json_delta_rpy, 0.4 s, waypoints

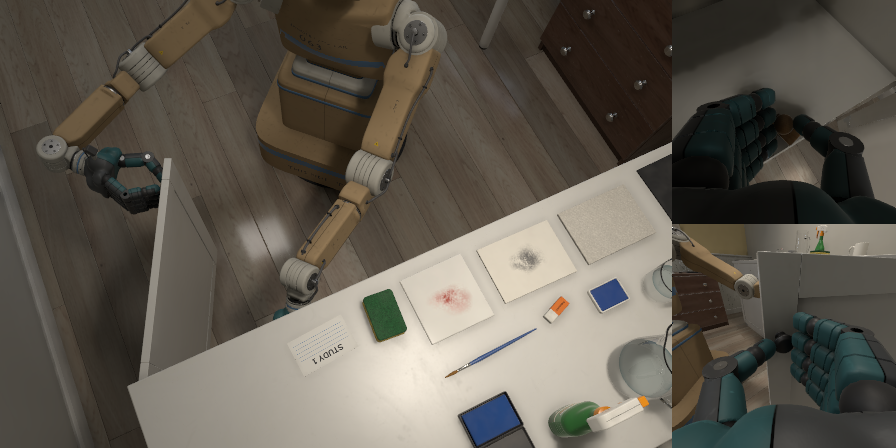R 672 -264 658, -7 99 -9, 100 7 1, 22, tips 0 -26 178, 43 22 182, 14 22 182, -14 22 182, -43 22 182. L 951 206 506, 67 18 -72, 26 -97 0, 23, tips 0 27 181, 43 -22 184, 14 -22 184, -14 -22 184, -43 -22 184. Camera 1106 322 2057, -33 -9 -94, -34 94 3

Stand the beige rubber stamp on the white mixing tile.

{"right": {"position": {"x": 1.2, "y": 1.0, "z": -1.4}, "rotation": {"roll": -0.3, "pitch": 0.2, "yaw": -0.1}, "grip": 0.05, "thumb": {"thumb_x": 0.0, "thumb_y": 20.7, "thumb_z": -7.3}, "index": {"index_x": 0.0, "index_y": -6.5, "index_z": -2.0}, "middle": {"middle_x": 0.0, "middle_y": -6.5, "middle_z": -2.0}, "ring": {"ring_x": 0.0, "ring_y": -6.5, "ring_z": -2.0}, "little": {"little_x": 0.0, "little_y": -5.5, "little_z": -2.0}}, "left": {"position": {"x": -1.1, "y": -0.1, "z": 2.7}, "rotation": {"roll": -0.2, "pitch": 0.0, "yaw": 0.4}, "grip": 0.03, "thumb": {"thumb_x": 0.0, "thumb_y": -21.6, "thumb_z": -9.0}, "index": {"index_x": 0.0, "index_y": 10.0, "index_z": -3.7}, "middle": {"middle_x": 0.0, "middle_y": 10.0, "middle_z": -3.7}, "ring": {"ring_x": 0.0, "ring_y": 9.9, "ring_z": -3.6}, "little": {"little_x": 0.0, "little_y": 10.0, "little_z": -3.7}}}
